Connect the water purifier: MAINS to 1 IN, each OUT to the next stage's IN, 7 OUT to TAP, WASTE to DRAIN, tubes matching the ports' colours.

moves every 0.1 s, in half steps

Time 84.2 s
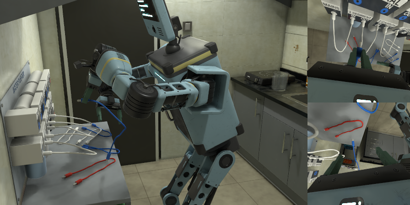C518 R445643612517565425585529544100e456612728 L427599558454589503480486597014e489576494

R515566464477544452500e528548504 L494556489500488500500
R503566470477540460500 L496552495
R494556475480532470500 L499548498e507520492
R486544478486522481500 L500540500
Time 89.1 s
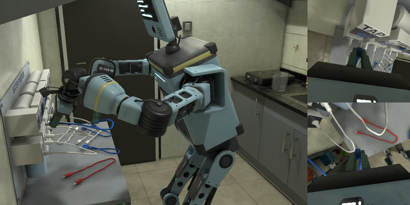C518 R434619562476592468506534594014e433583655 L405608523449584518476466591014e500587484

R444402455498458544500e510434480 L492500499
R439414456496466535500e510454483
R427442460495478524500e508474484 Le502494499
R417468462497488512500e509488478
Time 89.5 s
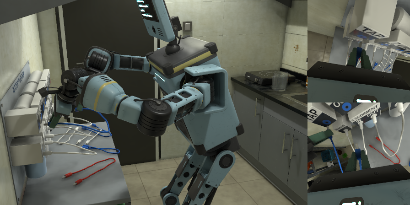C518 R420603553464584460478534592014e436572651 L404608523449584518476466591014e500586484

R409496468e508506471 L500500500
R408516471498498501500e509516468
R420522477
R439518486
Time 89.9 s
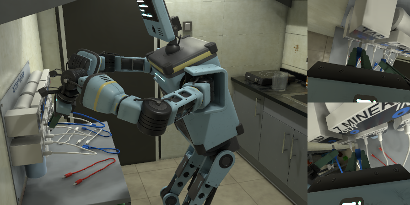C518 R402606547464584459476534591014e438574644 L404608523449584518476466591014e500586484

R461514492
R479508496
R493504498
hold
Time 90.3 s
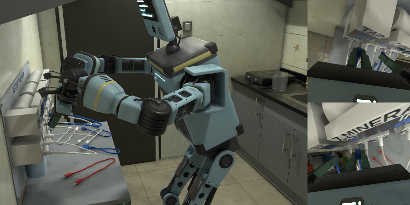C518 R398607546464584459476534591014e439575641 L404608523449584518476466591014e500586484

hold
R495502496498502501500 L494500499
R490502493 L488500497502500499500
R484502492 L482502496
R482502493 L481502494500502497500
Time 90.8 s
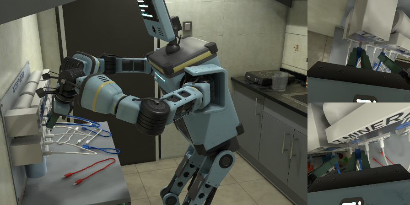C518 R396607545463583459477534591014e439576640 L402608522449584519476465591014e498586485

R485502494 L482500496
R488500497 L486498495
R490502497
L494500499
